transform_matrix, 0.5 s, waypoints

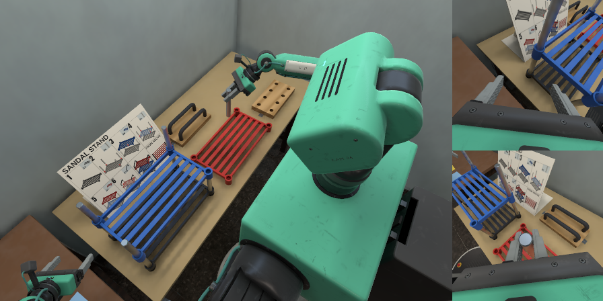R 533 -358 336, 46 60 -65, 79 -61 0, 19. L 573 405 233, 46 -60 -65, -78 -62 1, 90. Base. Camera 83 291 1074, 33 -47 -82, -82 -57 0
right matrix: 0.392 0.794 0.464 0.533 0.518 -0.608 0.602 -0.358 0.760 0.004 -0.650 0.336; gripper: 0.019
left matrix: 0.413 -0.784 0.463 0.573 -0.506 -0.620 -0.599 0.405 0.757 0.013 -0.653 0.233; gripper: 0.090
base: 0.000 0.000 0.000

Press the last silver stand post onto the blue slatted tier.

right matrix: 0.033 0.998 0.050 0.524 0.652 -0.060 0.756 -0.156 0.758 0.007 -0.653 0.338; gripper: 0.000
left matrix: 0.412 -0.785 0.463 0.573 -0.506 -0.620 -0.600 0.406 0.758 0.013 -0.653 0.232
